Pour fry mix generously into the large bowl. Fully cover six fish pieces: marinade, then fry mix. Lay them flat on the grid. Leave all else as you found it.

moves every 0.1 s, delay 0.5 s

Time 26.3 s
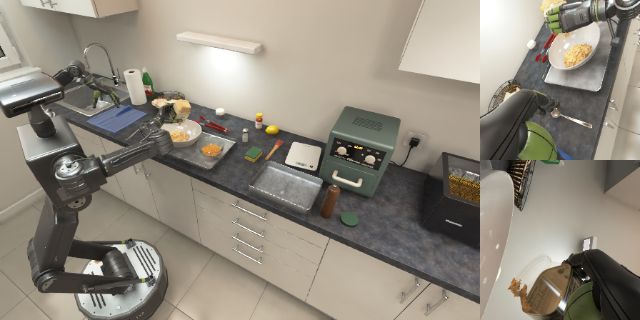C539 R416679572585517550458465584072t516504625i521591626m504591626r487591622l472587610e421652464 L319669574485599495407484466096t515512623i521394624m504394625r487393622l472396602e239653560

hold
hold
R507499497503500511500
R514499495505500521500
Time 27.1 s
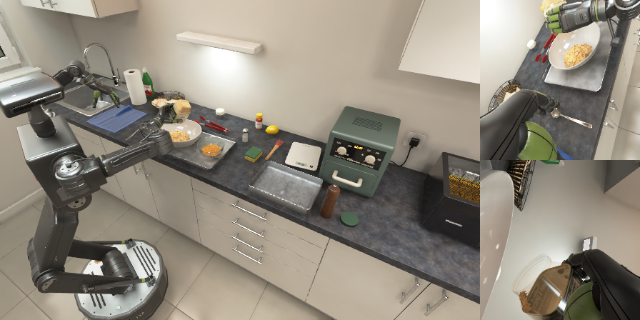C539 R417679572585518550458464583072t516504625i521591626m504591626r487591622l472587610e421652464 L319669575485599495407484466096t515512623i521394624m504394625r487393622l472396602e239653560

R517507494508500531500e507517485
R517507494507500531500
R516502495507500531500
R516493495508500531500
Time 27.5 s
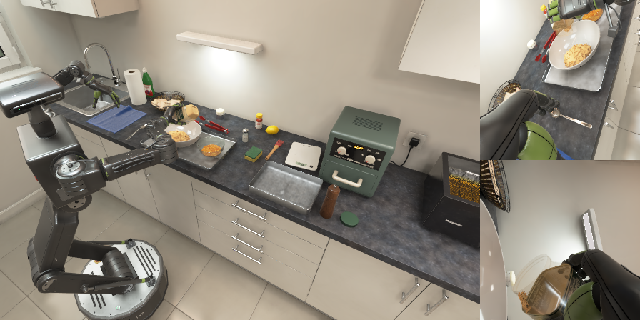C539 R425681570571546554479441578072t516504625i521591626m504591626r487591622l472587610e426657457 L320669574485599495407484466096t515512623i521394624m504394625r487393622l472396602e239653560

R515484495508500531500
R513479495507500531500
R511478496507501531500e504492494
R508481496507501532500e503494495
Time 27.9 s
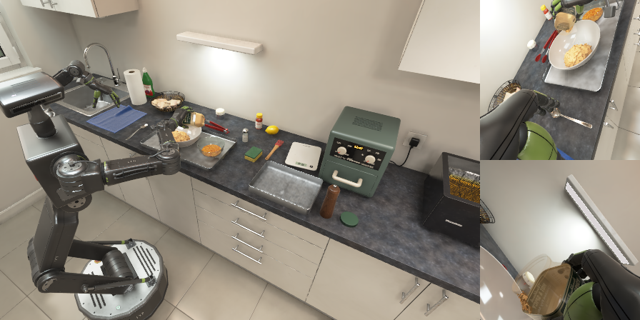C539 R431685568542567561511430570072t516504625i521591626m504591626r487591622l472587610e430664449 L319669574485599495407484466096t515512623i521394624m504394625r487393622l472396602e239653560

R505485497507500532500e502499495
R503487498508500531500e501502498
R501492498507500531500
R498493498507500531500
